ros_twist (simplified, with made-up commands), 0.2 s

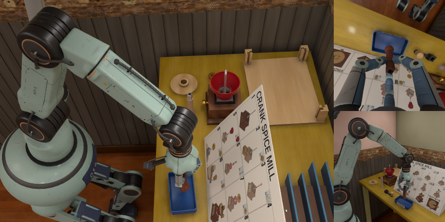R 386 -109 936, -1 1 -100, 8 100 1, 14, tips 0 -14 145, 14 8 146, -13 7 145. Base. Camera 484 -588 1925, -14 57 -81, 99 12 -8

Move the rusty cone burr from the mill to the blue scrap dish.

twist: {linear: {x: -0.002, y: -0.006, z: -0.011}, angular: {x: 0.00, y: 0.00, z: 0.00}}
gripper: {position: 0.000}
thumb: {thumb_x: 0.000, thumb_y: 0.000, thumb_z: 0.000}
index: {index_x: 0.000, index_y: 0.000, index_z: 0.000}
middle: {middle_x: 0.000, middle_y: 0.000, middle_z: 0.000}
cmd_vel: {linear: {x: 0.000, y: 0.000}, angular: {z: 0.00}}
